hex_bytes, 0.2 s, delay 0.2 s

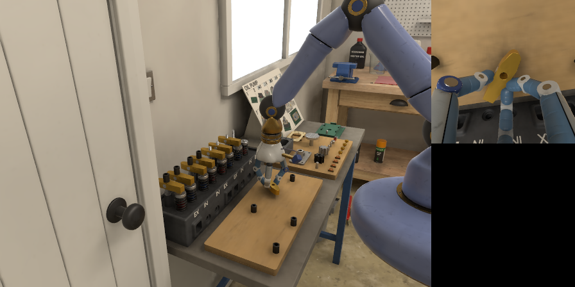R 151 541 909, 0 100 2, -95 0 -31, 14, tips 0 -22 146, 6 10 141, -6 10 141. Base. Camera 594, -1 40 92, 100 3 0

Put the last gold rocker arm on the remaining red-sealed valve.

75481A6088008039F3FE48007BD82085782B82F79E82B82F800800800
